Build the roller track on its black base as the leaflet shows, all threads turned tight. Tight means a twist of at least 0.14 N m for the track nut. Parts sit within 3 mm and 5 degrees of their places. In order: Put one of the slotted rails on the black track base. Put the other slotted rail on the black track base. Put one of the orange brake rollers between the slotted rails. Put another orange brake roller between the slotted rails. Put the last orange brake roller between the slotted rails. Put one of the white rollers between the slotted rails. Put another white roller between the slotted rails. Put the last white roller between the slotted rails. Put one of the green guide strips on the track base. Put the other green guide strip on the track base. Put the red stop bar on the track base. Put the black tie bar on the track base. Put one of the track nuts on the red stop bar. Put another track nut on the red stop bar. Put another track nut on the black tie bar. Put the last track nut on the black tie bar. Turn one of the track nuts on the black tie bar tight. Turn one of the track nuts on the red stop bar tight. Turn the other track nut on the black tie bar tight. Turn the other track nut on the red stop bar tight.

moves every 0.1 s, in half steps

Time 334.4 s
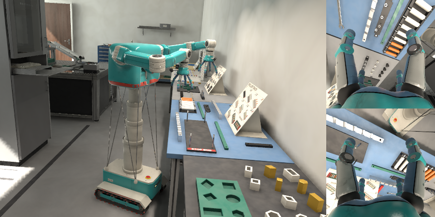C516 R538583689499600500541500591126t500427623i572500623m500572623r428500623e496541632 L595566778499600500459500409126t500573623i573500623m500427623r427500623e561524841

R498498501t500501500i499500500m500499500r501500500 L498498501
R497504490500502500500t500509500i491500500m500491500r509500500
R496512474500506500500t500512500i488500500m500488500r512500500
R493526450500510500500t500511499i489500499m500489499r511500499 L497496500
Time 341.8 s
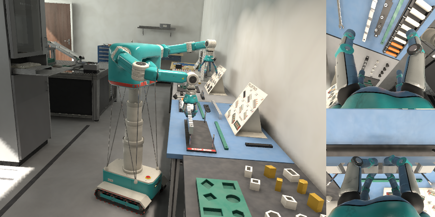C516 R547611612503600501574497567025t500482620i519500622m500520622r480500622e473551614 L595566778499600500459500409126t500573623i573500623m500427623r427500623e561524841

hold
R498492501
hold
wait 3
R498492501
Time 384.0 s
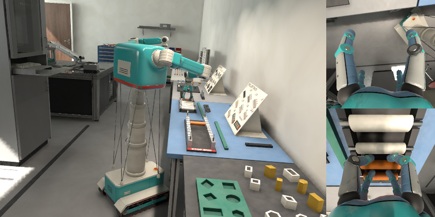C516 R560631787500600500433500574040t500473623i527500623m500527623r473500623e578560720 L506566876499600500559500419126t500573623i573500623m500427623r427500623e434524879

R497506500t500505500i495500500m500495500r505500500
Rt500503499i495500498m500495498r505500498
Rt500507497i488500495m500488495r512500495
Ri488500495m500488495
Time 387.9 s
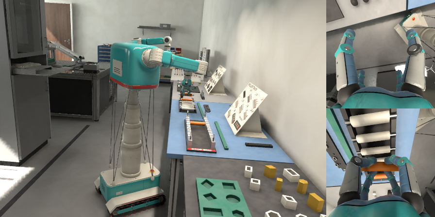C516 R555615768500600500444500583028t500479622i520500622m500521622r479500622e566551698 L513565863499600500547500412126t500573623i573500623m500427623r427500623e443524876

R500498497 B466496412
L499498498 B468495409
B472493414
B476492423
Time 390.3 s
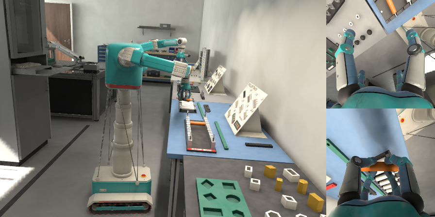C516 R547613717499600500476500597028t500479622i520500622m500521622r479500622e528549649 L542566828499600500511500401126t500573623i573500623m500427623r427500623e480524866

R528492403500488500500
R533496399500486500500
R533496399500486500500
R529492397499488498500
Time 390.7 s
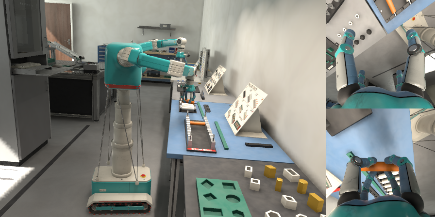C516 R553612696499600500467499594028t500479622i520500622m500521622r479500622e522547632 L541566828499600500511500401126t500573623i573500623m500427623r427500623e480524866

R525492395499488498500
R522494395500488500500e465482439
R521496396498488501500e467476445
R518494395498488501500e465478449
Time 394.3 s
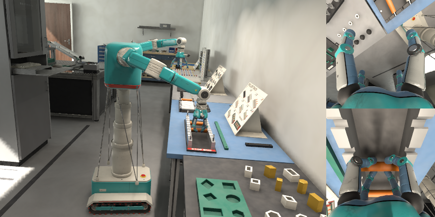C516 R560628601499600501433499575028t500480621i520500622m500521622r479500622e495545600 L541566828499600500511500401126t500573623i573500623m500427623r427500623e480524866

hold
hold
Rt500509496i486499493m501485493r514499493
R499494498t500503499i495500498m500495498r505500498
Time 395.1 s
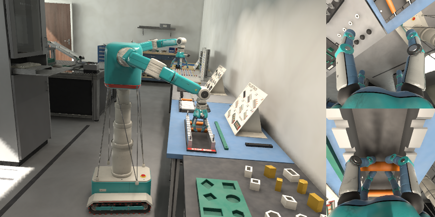C516 R560628601499600501434499575034t500477622i523500622m500524622r476500622e495545600 L541566828499600500511500401126t500573623i573500623m500427623r427500623e480524866

R498494501 L499500498t500496500i496500500m500504500r504500500
R498476501t500501500 L503512490500508500500t500488500i488500500m500512500r512500500
R494454502t500501500 L510528483500516500500t500488500i488500500m500512500r512500500
R478432511t500499500i502500500m500501500r499500500 L516548474500524500500t500490500i489500500m500511500r511500500
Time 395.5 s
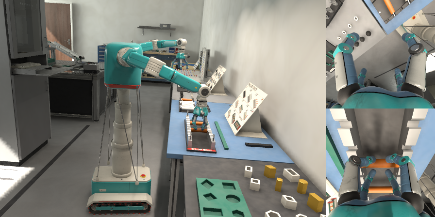C516 R560623601499600501434499575035t500476622i524500622m500525622r475500622e494542598 L542569826499600500505500400111t500562623i562500624m500438624r438500624e482525865

R463418520t500497501i503500501m500502501r498500501 L520564466500532500500t500494500i489500500m500511500r511500500
R450412527t500497501m500503501r497500501 L522570462500536500500t500495500i489500500m500511500r511500500
R442412530500502500500t500497501 L522572459500538500500t500495500i489500500m500511500r511500500
R438414530i501500500 L524574458502538499500t500494500i489500500m500511500r511500500
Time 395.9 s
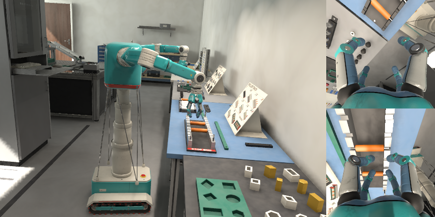C516 R550605607500600501434499575040t500473623i527500623m500527623r473500623e483530593 L547584818498600500480500402091t500555624i550500623m500450623r450500623e488533861

R438414530i501500500 L525574460502538499500t500493500i489500500m500511500r511500500
R438414530 L525572460499536498500t500492500i488500500m500511500r512500500
R438414530 L524574458499536498500t500491500i488500500m500512500r512500500
R438414530 L525572460500538500500t500491500i488500500m500512500r512500500
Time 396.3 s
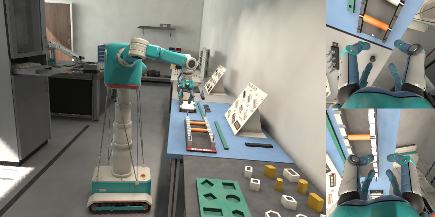C516 R537587613500600500434499576042t500472623i527500623m500527623r473500623e471518590 L553601809499600500454500411068t500545624i537500624m500463624r463500624e495542853

R438414530500500500500 L523572461500538500500t500489500i494500500m500506500r506500500
R441416528 L523570461500536497500t500488500i495500500m500505500r505500500
R444422526500500500500 L521566465500534497500t500496499i494500498m500506498r506500498
R457438522e460484502 L516550471500526500500t500487496i478500492m500522492r522500492
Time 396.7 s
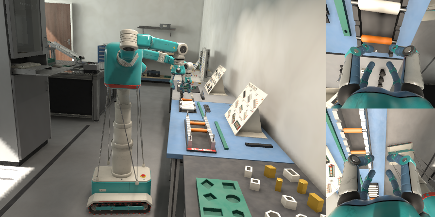C516 R524570619500600500435500576042t500472623i528500623m500527623r473500623e458509591 L558616801499600500431500427048t500533623i528500623m500471623r472500623e501551844

R469458515 L510532480500518500500t500497499i497500499m500503499r503500499
R484478509 L507516490t500488497i488500496m500512496r512500496
R494490502500502500500 Lt500501502i510500504m500490504r490500504
Li509500503m500491503r491500503
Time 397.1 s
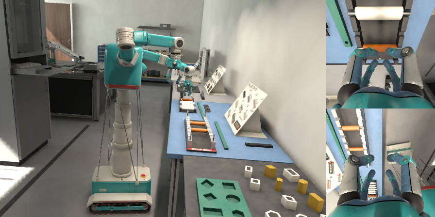C516 R520565622500600500435500576042t500472623i528500623m500527623r473500623e455508591 L560621798499600500426499433028t500524621i518500620m500482620r482500620e503554840

hold
Lr495500501
hold
L497494500
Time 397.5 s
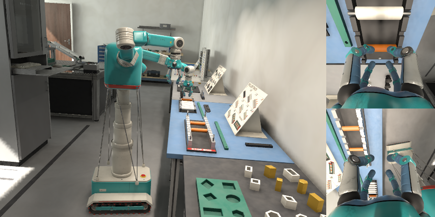C516 R520565622500600500435500576042t500472623i528500623m500527623r473500623e455508591 L560621798499600500426499433041t500528623i527500623m500473623r473500623e503554840

Li501500500
L498494501
hold
hold
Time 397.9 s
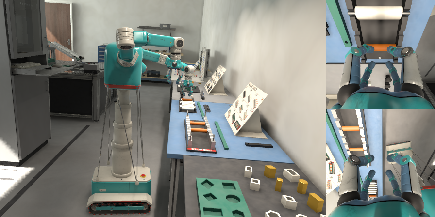C516 R520565622500600500435500576042t500472623i528500623m500527623r473500623e455508591 L560621798499600500426499433042t500528623i528500623m500472623r472500623e502553841

hold
L500510497
L502524496
L502534496
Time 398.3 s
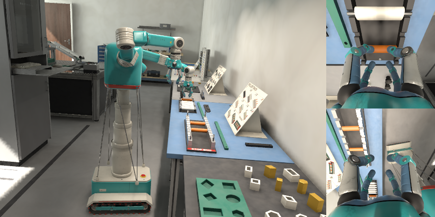C516 R520565622500600500435500576042t500472623i528500623m500527623r473500623e455508591 L560623798499600500426499433042t500528623i528500623m500472623r472500623e503555840

L502534499499502498500
L500530500
L497524500t500495500i496500500m500504500r504500500
L499516498t500494500i495500500m500505500r505500500
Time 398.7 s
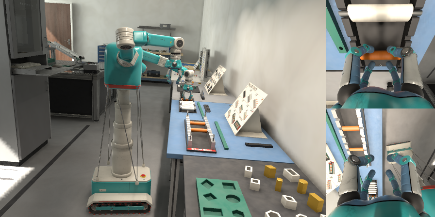C516 R520565622500600500435500576042t500472623i528500623m500527623r473500623e455508591 L560630798500600500426499433040t500527623i527500623m500473623r473500623e503558838

L500508500i495500500m500505500r505500500
Lt500496498i495500498m500506498r506500498
Lt500492496i488500495m500512495r512500495
Lt500488495i484500493m500516493r516500493
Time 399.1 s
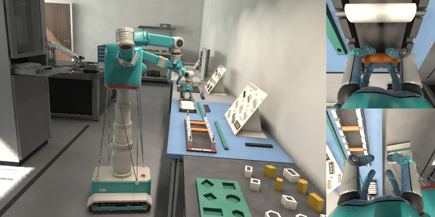C516 R520565622500600500435500576042t500472623i528500623m500527623r473500623e455508591 L560632798500600500426499433031t500522623i522500622m500478623r478500623e503559837

Li486500494
Lt500489495i486500493m500515493r515500493
Lt500490496i487500494m500514494r514500494
L497492500t500491496i488500495m500513494r512500494
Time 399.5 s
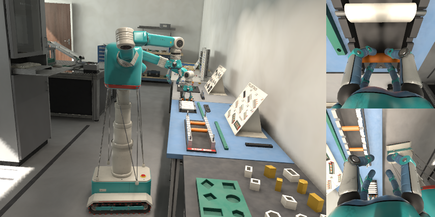C516 R520565622500600500435500576042t500472623i528500623m500527623r473500623e455508591 L560632798500600500426499433029t500521622i521500622m500479622r479500622e503559837

L496476501i489500496m500512495r512500495
L494458502500498500500t500492497
L485454506500486500500
L471462511498474501500
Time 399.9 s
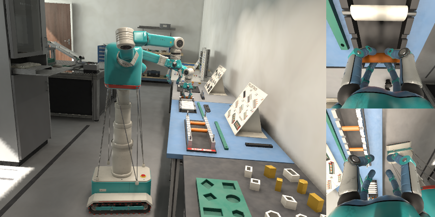C516 R520565622500600500435500576042t500472623i528500623m500527623r473500623e455508591 L559625798500600500428500430029t500521623i521500622m500479622r479500622e502556841

L461472518498466501500i489500496m500511496r511500496
L457480519500464500500t500492497i490500496r510500496
L455482520500464500500m500510496
L455484520498462501500t500493497i491501496
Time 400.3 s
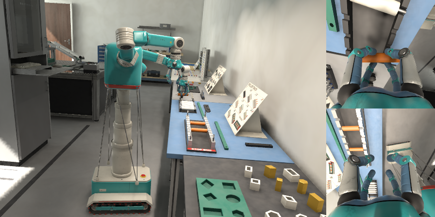C516 R520565622500600500435500576042t500472623i528500623m500527623r473500623e455508591 L550621802500600500449500414029t500521623i521500622m500478622r479500622e496553850

L455484520498462501500m500509496r509501496
L455484520501462502500t500494497
L455482520501462502500i492501497
L457482519500464500500t500493497i492501497r509501496
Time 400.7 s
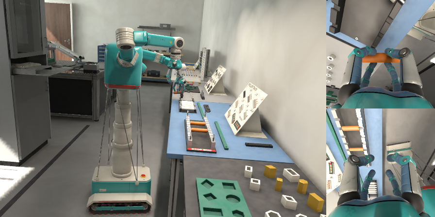C516 R520565622500600500435500576042t500472623i528500623m500527623r473500623e455508591 L541618807499600500475500403029t500522622i521500622m500478622r479500622e490551857

L455482520500464500500t500491496i489501495m500512495r511501495
L455484520500462500500t500490496i487501495m500513495r513501495
L457482519498462501500i487501494m500514494r513501494
L457482519498462501500i487501494r514501494
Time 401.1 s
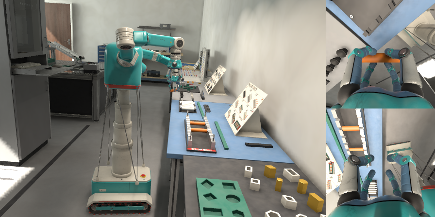C516 R520565622500600500435500576042t500472623i528500623m500527623r473500623e455508591 L532615811500600499503499400029t500521622i521500622m500479622r479500622e483549864

L455482520501462502500i488501495r513501494
L455484520501464502500
L455482520500464500500
L455482520500462500500t500491496i488501495m500513495r512501495
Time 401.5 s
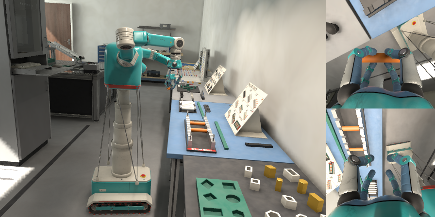C516 R520565622500600500435500576042t500472623i528500623m500527623r473500623e455508591 L523612816500600500530500405029t500521622i521500622m500479622r479500622e475546870

L455482520500462500500
L455482520498464501500
L457482519498464501500i489501495r512501495
L460484517501466502500
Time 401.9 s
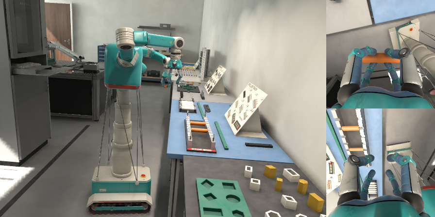C516 R520565622500600500435500576042t500472623i528500623m500527623r473500623e455508591 L513608821500600499555500417029t500521622i521500622m500479622r479500622e466542875

L468486514501474502500
L477490509500482500500i489501495r512501495
R500498500 L489494505i489501495r512501495
L497496502500498500500i489501495r512501495
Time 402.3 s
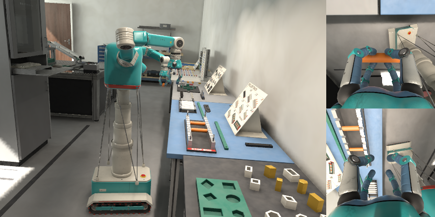C516 R520565622500600500435500576042t500472623i528500623m500527623r473500623e455508591 L508607823500600500567500425029t500521622i521500622m500479622r479500622e462539877

Li489501495r512501495
Li489501495r512501495
Li489501495r512501495
Li489501495r512501495 B500500496
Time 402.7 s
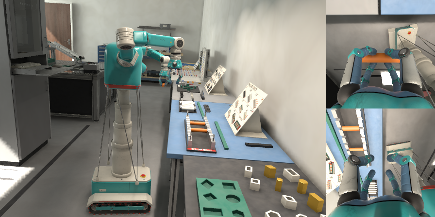C516 R520565622500600500435500576042t500472623i528500623m500527623r473500623e455508591 L508607823499600500567500425029t500521622i521500622m500479622r479500622e462539877

Li489502495r512502495 B500500489
Li489502495r512502495 B500500480
R496498498 Li489502495r512502495 B500500471
Li489502495m500513494r512502495 B500499464
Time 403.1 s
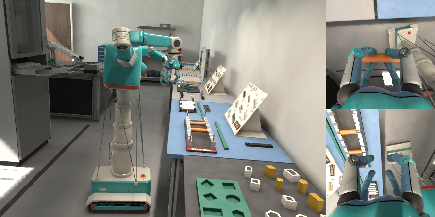C516 R515565618500600500439500579042t500472623i528500623m500527623r473500623e448508591 L512607820499600500563500422029t500521622i521500622m500479622r479500622e468539876

R497498500 L500498497i489502495r512502495 B500498457
R500498500 Li489502495r512502495 B500497450
Li488502495r512502495 B500496444
Li488502495r512502495 B500495439
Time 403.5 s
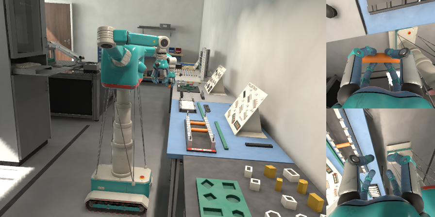C516 R498565609500600500450500587042t500472623i528500623m500527623r473500623e429508591 L524607809499600500552500414029t500521622i521500622m500479622r479500622e488539871

R499498498 Li488502495r512502495 B500493433
Li488502495r512502495 B500492428
R499498498 Li488502495r512502495 B500490425
Li488502495r512502495 B501488423
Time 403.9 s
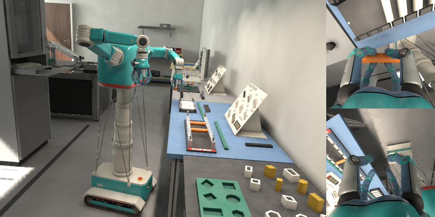C516 R472565600500600500469500595042t500472623i528500623m500527623r473500623e400508597 L538607790499600500533500406029t500521622i521500622m500479622r479500622e516539858

Li488502495r512502495 B501486421
L500498497i488502495r512502495 B501484420
R498498501 Li488502495r512502495 B501482417
Li488502495r512502495 B502480417
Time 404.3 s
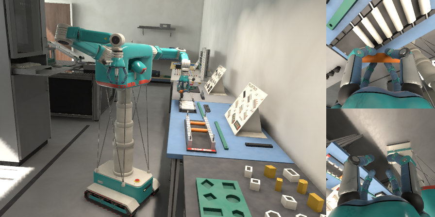C516 R440565597500600500492500600042t500472623i528500623m500527623r473500623e370508611 L549607766499600500510500400029t500521622i521500622m500479622r479500622e544539837

L500496500i488502495r512502495 B503478416
Li488502495r512502495 B505476419
Li488502495r512502495 B505473427
Li488502495r512502495 B504472436
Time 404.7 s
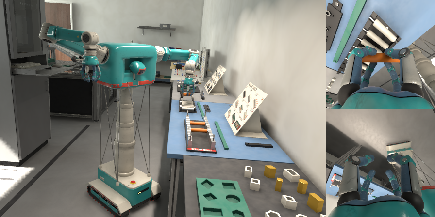C516 R405565601500600500519500598042t500472623i528500623m500527623r473500623e341508633 L555607735499600500483500401029t500521622i521500622m500479622r479500622e569539805

Li488502495r512502495 B503470440
Li488502495r512502495 B503469438
R499498498 Li488502495r512502495 B502467442
L500498500i489502495r512502495 B502466449
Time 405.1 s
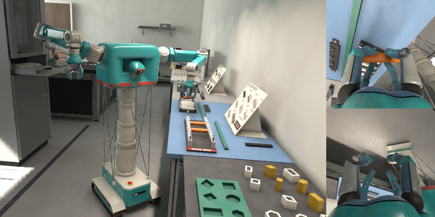C516 R381565609500600500538500593042t500472623i528500623m500527623r473500623e325508654 L555607712499600500464500407029t500521622i521500622m500479622r479500622e582539778

L501498504i489502495r512502495 B502464454
Li488502495r512502495 B501462463
R500500497 Li488503495r512503495 B501461475
Li488503495r512503495 B500460474
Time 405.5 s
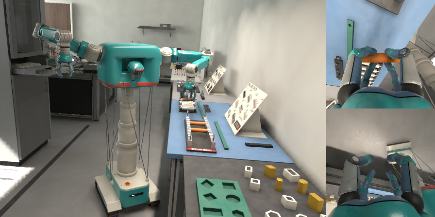C516 R366565618500600500550500586042t500472623i528500623m500527623r473500623e317508670 L553607695499600501452500413029t500521622i521500622m500479622r479500622e588539757

Li488503495r512503495 B499459483
Li488503495r512503495 B499458491
R501496502 Li488503495r512503495 B498458489
L498496501i489503495r512503495 B500457498
